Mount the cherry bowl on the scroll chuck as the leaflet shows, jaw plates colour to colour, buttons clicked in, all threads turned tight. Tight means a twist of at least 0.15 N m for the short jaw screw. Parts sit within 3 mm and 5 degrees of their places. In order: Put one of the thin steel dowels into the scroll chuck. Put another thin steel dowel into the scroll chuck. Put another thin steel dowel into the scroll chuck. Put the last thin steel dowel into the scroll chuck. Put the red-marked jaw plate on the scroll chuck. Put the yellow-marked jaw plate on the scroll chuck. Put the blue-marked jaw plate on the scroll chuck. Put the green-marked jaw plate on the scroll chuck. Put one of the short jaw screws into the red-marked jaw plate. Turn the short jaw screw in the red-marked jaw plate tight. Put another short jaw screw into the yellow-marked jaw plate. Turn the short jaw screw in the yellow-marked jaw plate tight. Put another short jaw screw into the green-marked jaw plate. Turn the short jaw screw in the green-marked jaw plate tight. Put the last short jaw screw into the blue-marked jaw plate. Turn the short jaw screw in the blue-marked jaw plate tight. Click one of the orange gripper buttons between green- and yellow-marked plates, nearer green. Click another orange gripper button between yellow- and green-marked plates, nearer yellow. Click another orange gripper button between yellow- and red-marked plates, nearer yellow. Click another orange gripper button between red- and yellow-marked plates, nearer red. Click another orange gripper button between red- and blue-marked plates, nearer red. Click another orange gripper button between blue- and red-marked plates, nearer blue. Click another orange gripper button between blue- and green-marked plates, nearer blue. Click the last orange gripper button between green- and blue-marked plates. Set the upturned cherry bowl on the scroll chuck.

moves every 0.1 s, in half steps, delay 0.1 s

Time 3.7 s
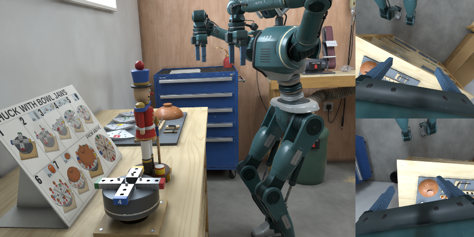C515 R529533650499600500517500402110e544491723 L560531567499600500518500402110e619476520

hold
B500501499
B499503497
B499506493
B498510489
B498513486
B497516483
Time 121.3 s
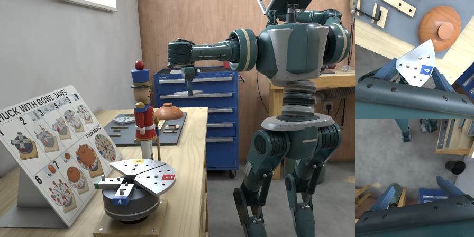C515 R628533684500600500402500481110e701491670 L508569607499600500486500599088e502516532

B463518556
B457520565
B452522572
B448524577
B447525580
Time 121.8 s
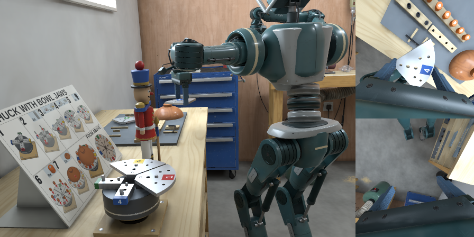C515 R595533653500600501411500455110e672491661 L500569548499600500461499592088e512516480

B446525582
B446524581
B448524578
B451523573
B455521568
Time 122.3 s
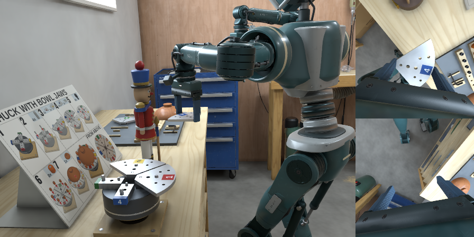C515 R572533617500600501425501434110e642491643 L507569491499600501438499579088e539516423

B461518560
B467516550
B474513539
B482509528
B490505516
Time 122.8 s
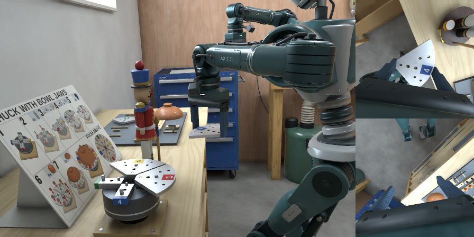C515 R563533591500600501437501422110e627491628 L520569456499600501426499567088e563516394

hold
hold
hold
hold
hold
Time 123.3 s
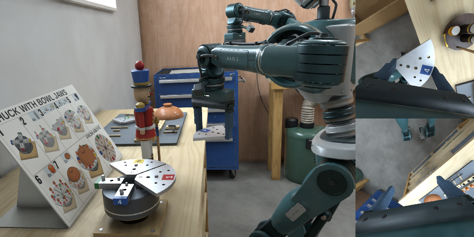C515 R562533590500600501438500422110e627491627 L521569454499600500425499567088e564516393

hold
hold
L487498487500486500500
L474498471500470500500
L455498450500448500500
L441500433500432500500e514500496
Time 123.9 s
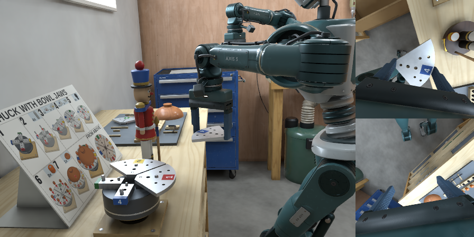C515 R562533590500600501438500422110e627491627 L518569450500600500417499555088e566515392

L430498422500422500500e503502500
L428498418500418500500e497500500
L427498419499416502500e487496503
L425498418499416502500e478496505
L425498418500416500500e472500506
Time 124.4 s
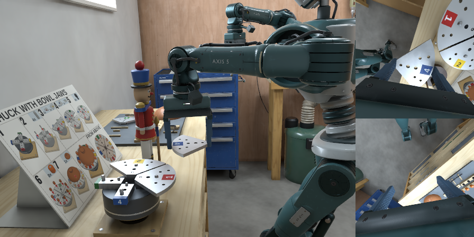C515 R562533590500600501438500422110e627491627 L499569430500600501401500486088e564515393

L425498418500416500500e465504508
L427500419500416500500
L427500419499416502500
L425498418499416502500
L425496421500418500500
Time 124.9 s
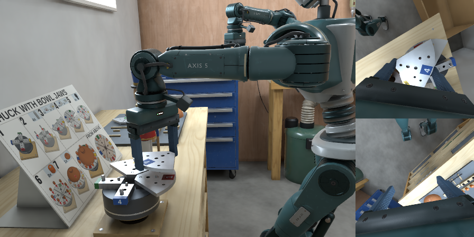C515 R562533590500600501438500422110e627490627 L480569408500600501438501422088e553516396

L435498431500428500500
L446500446498442499500
L465508464497462500500
L480516481499478502500
L491518492
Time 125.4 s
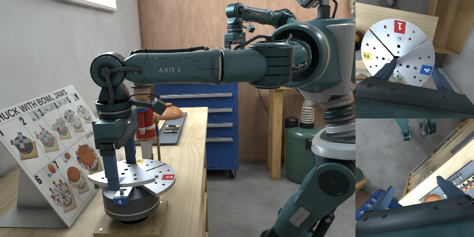C515 R562533590500600501438500422110e627490627 L467570393500600501485501401088e542516401

L496512499500498500500
L499506502
hold
hold
hold
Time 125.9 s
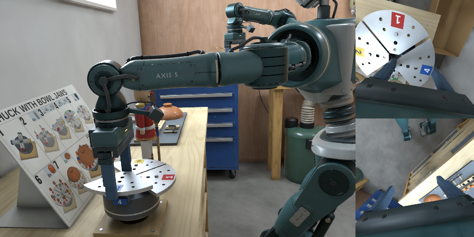C515 R562533590500600501438500422110e627490627 L466572393499600501487501401088e541517401

hold
hold
hold
L500498503
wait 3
L501500498
L503502497
L503502497500498500500
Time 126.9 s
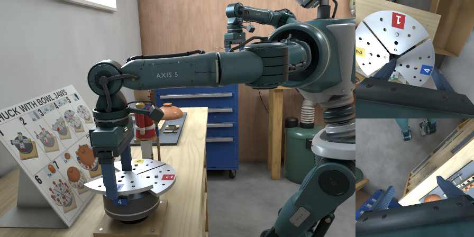C515 R562533590500600501438500422110e627490627 L467572393499600501487501401088e541516401

L503502497
L501502498
hold
L500502500
L500502500
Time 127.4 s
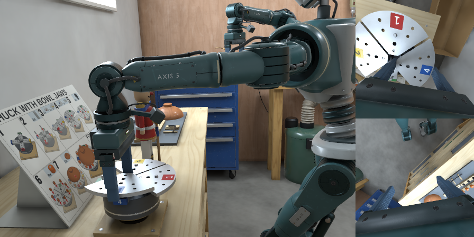C515 R562533590500600501438500422110e627490627 L467573393499600501488501401088e542516401

L500506500
L500508500
L500510500
L499512502
L500512500
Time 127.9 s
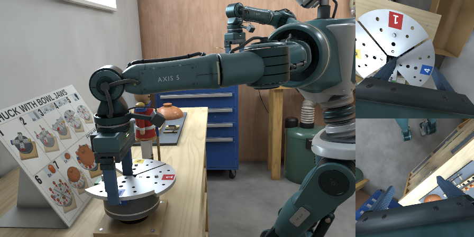C515 R562533590500600501438500422110e627490627 L467575392499600501488501401088e541517401

L499512502
hold
hold
hold
L500502503500500500510
hold
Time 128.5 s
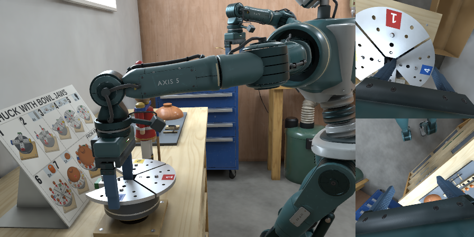C515 R562533590500600501438500422110e627490627 L467577392499600501488501401088e541517401

hold
L501500498
hold
hold
hold
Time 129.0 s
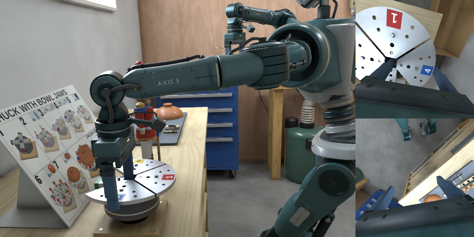C515 R562533590500600501438500422110e627490627 L467577393500600501488501401098e541517401

L500482500e503510500
L502464501500500500504e504510498
L508460509500502500500
L519466524500506500500
L540482546500514500500
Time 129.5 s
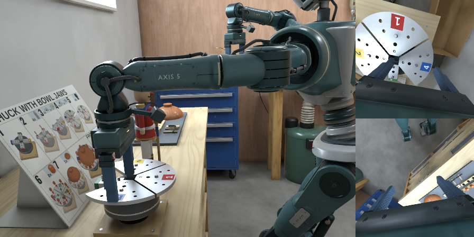C515 R562533590500600501438500422110e627491627 L468571394499600501487501401102e544517400

L559492567500520500500
L573498581500522500500
L577498586500524500500e559496478
L580500589501524498500e552498483
L579500590501526498500e547500487
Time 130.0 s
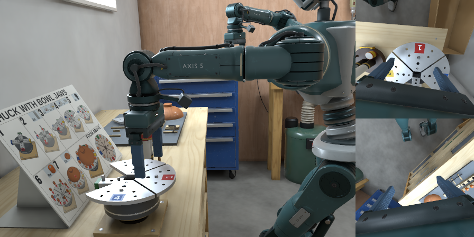C515 R562533590500600501438500422110e626491627 L484569412499600500469500405102e559515394

L580500589501526498500e539502490
L580498589501526498500
L580498589501524498500
L579500590501524498500
L577500589501524498500e507502498
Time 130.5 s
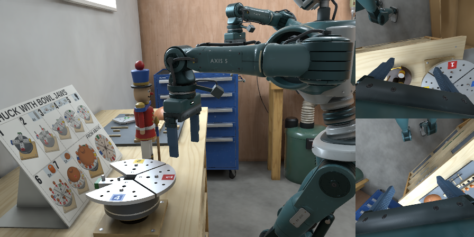C515 R562533590500600501438500422110e626491627 L505568435499600500448500414102e567515392

L572500582501524498500e498506499
L559500567501520498500e492506501
L543502551501514498500
L526502532501508498500
L514500517501506498500
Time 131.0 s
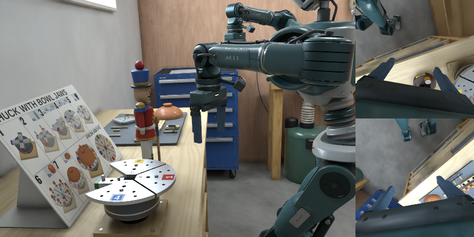C515 R562533590500600501438500422110e627492627 L520568453499600500435500424102e565515393

L506500508
hold
hold
hold
B503498496
B511493486
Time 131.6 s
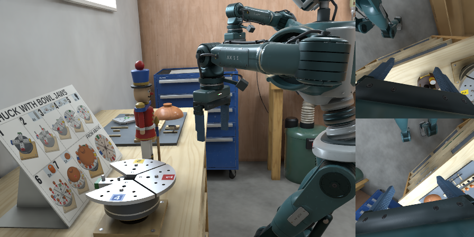C515 R562533590500600501438500422110e627492627 L521568454500600501433500426102e564515393

B521486471
B532479456
B542472443
B549467433
B552464427
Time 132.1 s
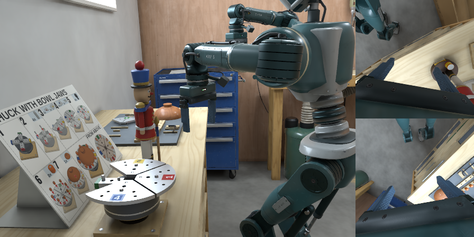C515 R570533615500600501427501431110e641492645 L509568486500600501423501436102e541515425

B553462425
B553462425
B550465430
B544470439
B535476451
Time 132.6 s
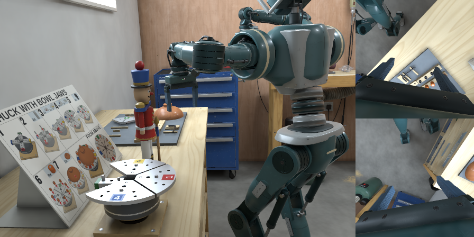C515 R595533662500600500411500454110e668492668 L501568555500600500408500460102e515515480

L501500496 B525483464
B514491479
hold
hold
hold
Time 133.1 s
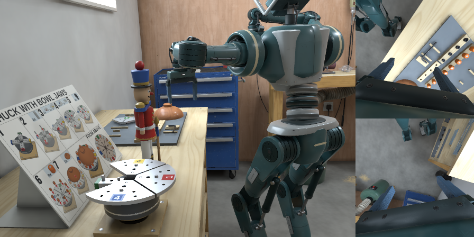C515 R603533671500600500408500461110e677492672 L502568571500600500406500466102e511515496

hold
hold
hold
hold
L486504507500494500500
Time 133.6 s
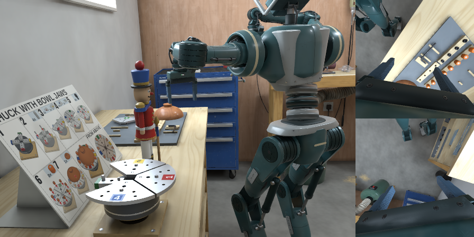C515 R603533670500600501408500461110e677492672 L502568571500600501406500466102e511515496

L470508517500486500500
L450514529500478500500
L433516538500470500500
L422520545500464500500
L418520547499462502500
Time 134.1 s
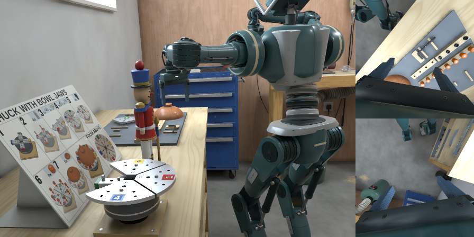C515 R603533671500600501408500461110e677492672 L490571577501600501414501450102e502516505

L416522545499462502500
L417520548500462500500
L417520548500462500500
L417520548500464503500
L415520547500464503500
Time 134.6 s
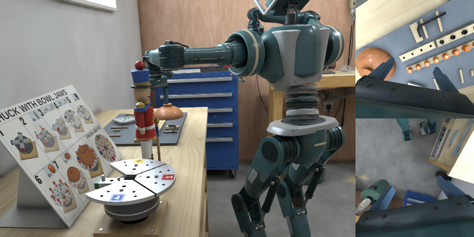C515 R603533671500600501408500461110e677492672 L466577591501600500438501422102e491519520

L415520547500462503500
L417520548499462502500
L417520548499462502500
L418520547502462501500
L419520545502464501500e483516584
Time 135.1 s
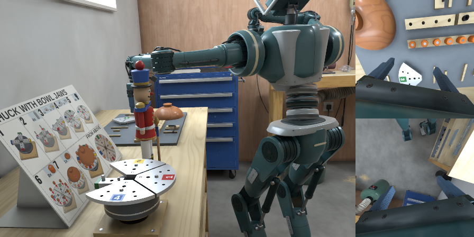C515 R603533671500600501408500461110e677492672 L447582602501600500465500406102e485524540

L430518538500470503500e489510576
L443516531500476503500
L462522521500484503500
L480528512499492502500
L492526504
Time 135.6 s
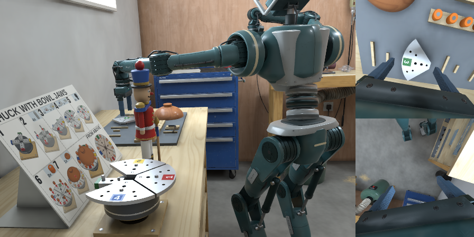C515 R603533671500600501408500461110e677492672 L432588610500600500487500401102e483527555

L499516502
L500506500502500501500
hold
hold
hold
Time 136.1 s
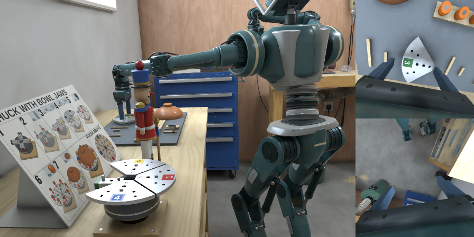C515 R603533671500600501408500461110e677492672 L432591610500600500487500401102e483528555

hold
hold
hold
L500500497
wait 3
L499506492500498500500
L497512485500496500500
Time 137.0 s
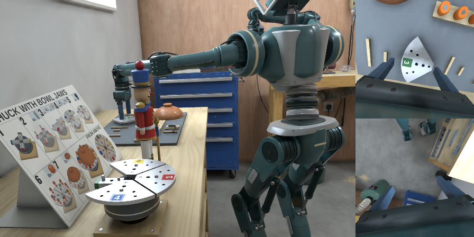C515 R603533671500600501408500461110e677492672 L432591609500600500487500401102e483528555

L496514486
L498516493
L498518499
L500518500
L500514500
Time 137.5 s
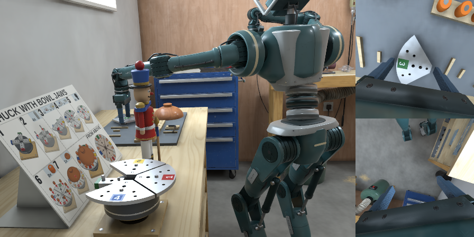C515 R603533671500600501408500461110e677492672 L432596607500600500489500401102e483529554

L500510500
hold
hold
L500500500500500500460
L500500500500500500460
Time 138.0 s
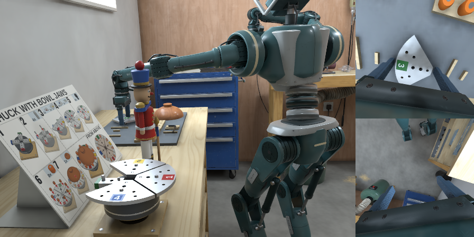C515 R603533671500600501408500461110e677492672 L431596607500600500488500401100e483529554

L500500500500500500460
L500500500500500500460
L500500500500500500490
L500500500500500500490
L500500500500500500490
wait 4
L500482500
L501464498
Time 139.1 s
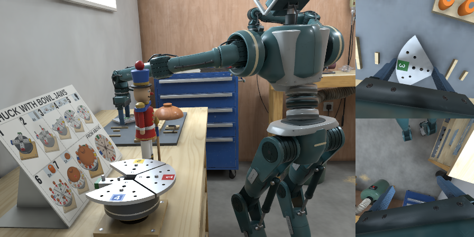C515 R603533671500600501408500461110e677492672 L432596607500600500488500401088e483529554

L509452495
L520452485
L542460467
L563466451
L582470438500502497500
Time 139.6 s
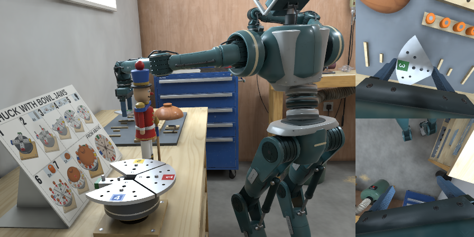C515 R603533671500600501408500461110e677492672 L440585601499600500488500401088e484525541

L589468436
L590468434500502497500
L591466433500502500500
L591466433e545478413
L590468434500502497500e551484415
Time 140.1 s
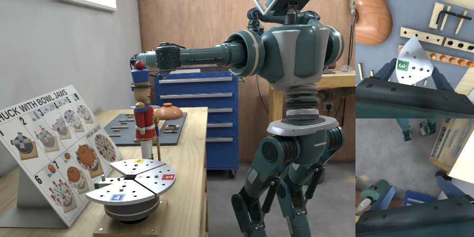C515 R603533671500600501408500461110e677492672 L463577584499600500487500401088e494517516

L587468434500502497500e555486423
L586470436e560484427
L573474446500502500500e556490438
L558478457
L538486472
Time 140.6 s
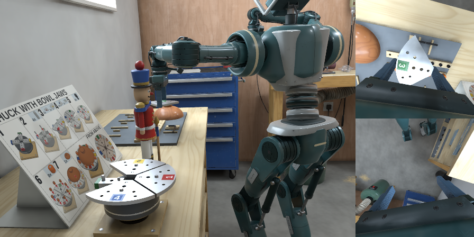C515 R603533671500600501408500461110e677492672 L482570570499600501485501401088e508514499

L524492483
L511496493
hold
L500498500
hold
B499500501
B494501508
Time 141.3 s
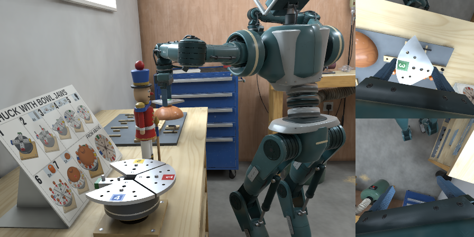C515 R603533671500600501408500461110e677492672 L486569567500600500485500401088e511514496

B485501521
B474502536
B463502550
B455502562
B450502570
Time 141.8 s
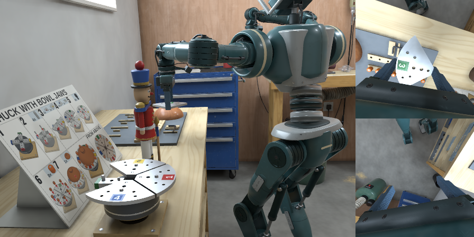C515 R595533657500600500413500450110e667492666 L491569541500600500497500400088e527514469

B447502575
B446502575
B447501574
B451501568
B458502559
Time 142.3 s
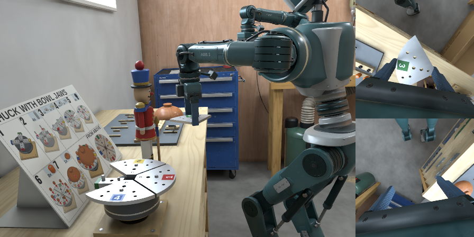C515 R584533623500600501429501429110e651492651 L514569483499600501523501403088e568514423

B466502548
B476501534
B487501519
B499502509
B510508513
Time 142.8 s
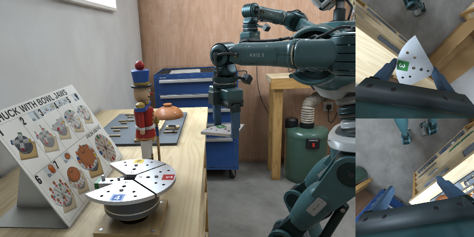C515 R582533605500600501439500420110e645492643 L531569457499600501536501407088e588514408

B521517527
B529526542
L495504496501500498500 B535531551
B537533555
B537533554
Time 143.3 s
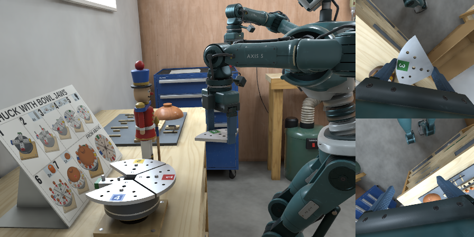C515 R551533593500600501452500412110e608492640 L522569440500600500549501413088e585514399

L502498501 B533529548
B526523538
B516514524
hold
hold
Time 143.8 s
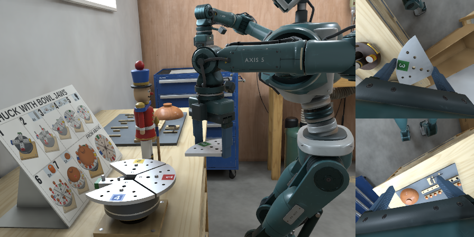C515 R527533580500600501462501407110e579492633 L517569424500600501559501419088e585514391

hold
hold
hold
hold
hold
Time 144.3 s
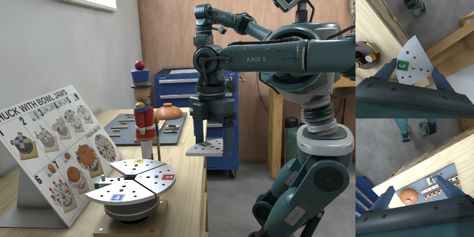C515 R528533580500600501462500407110e580492634 L517569425500600500559500419088e585514392

L484498497500494500500
L465498492500488500500
L438498488500478500500
L419500483500470500500
L403500480500464500500
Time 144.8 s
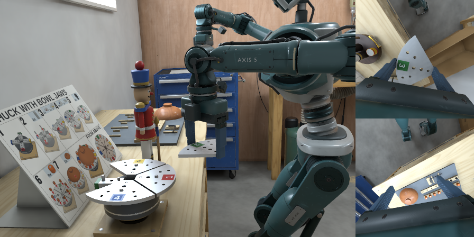C515 R528533580500600501462500407110e580492634 L508568423500600501567500426088e574515392

L398498479499462502500
L398498479499462502500
L397498478499464502500
L397500478500464500500
L397500478500462500500
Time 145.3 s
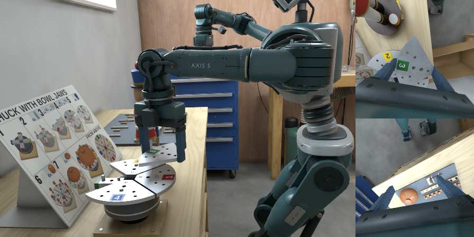C515 R528533580500600501462500407110e580492634 L482568417500600501588500452088e551519396

L398498479499462502500
L401496479499464502500
L414498482499468502500
L430500484499474502500
L455508489499484502500e458498530
